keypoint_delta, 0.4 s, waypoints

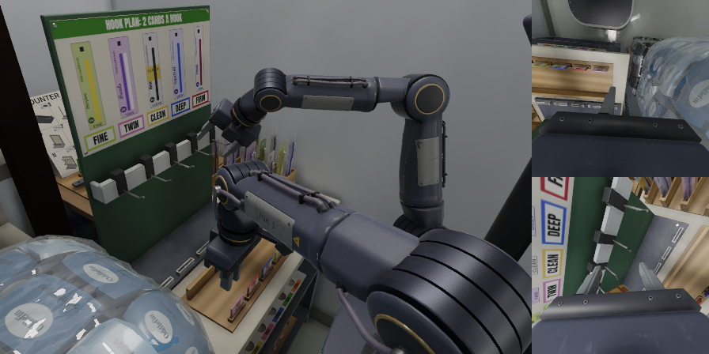R -100 380 737, -56 76 33, 81 59 2, 68. L -29 499 419, -8 100 4, -50 0 -87, 17. Base. Camera 721, 4 54 84, 100 -8 0

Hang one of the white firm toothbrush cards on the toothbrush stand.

R578520556531499558472503443 L500500500
